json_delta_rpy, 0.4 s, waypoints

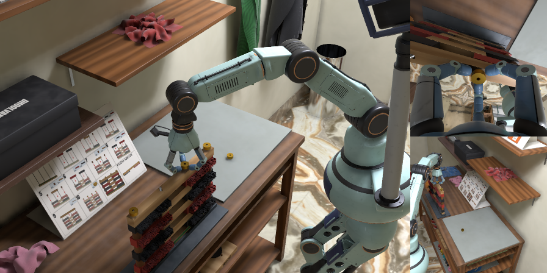R 537 285 284, 0 1 -100, -64 -77 -1, 27, tips 0 -22 132, 19 10 132, -19 10 132. Base. Camera 307 1406 1289, 12 -78 -61, -99 -14 -1

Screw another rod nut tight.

{"arm": {"position": {"x": 0.4, "y": 0.1, "z": 0.5}, "rotation": {"roll": -0.6, "pitch": -0.5, "yaw": 50.4}, "grip": 0.21, "thumb": {"thumb_x": 0.0, "thumb_y": -0.6, "thumb_z": -0.1}, "index": {"index_x": 1.5, "index_y": 1.4, "index_z": 1.1}, "middle": {"middle_x": -1.3, "middle_y": 0.6, "middle_z": -0.1}}, "base": {"forward": 0.2, "left": 0.3, "turn_left": 0.0}}
